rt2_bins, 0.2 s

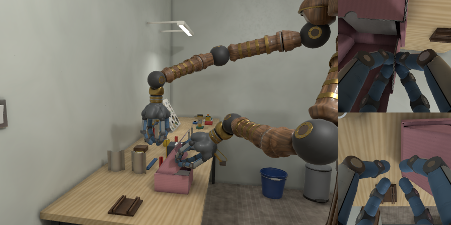R 793 -16 208, 2 1 -100, -69 73 -1, 30, tips 0 -25 179, 25 0 179, 0 25 179, -25 0 179. L 660 64 146, 76 -14 -64, -40 67 -62, 6, tips 0 14 178, 12 0 178, 0 -12 179, -13 0 178. Base. Camera 475 1147 514, 21 -97 -14, -98 -21 0

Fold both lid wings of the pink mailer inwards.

0 128 134 127 127 131 135 216 128 128 128 128 128 128 128 128 128 128 128 128 128 128 128 128 128 128 255 128 128 128 128 128 128 128 128 128 128 128 128 128 128 128
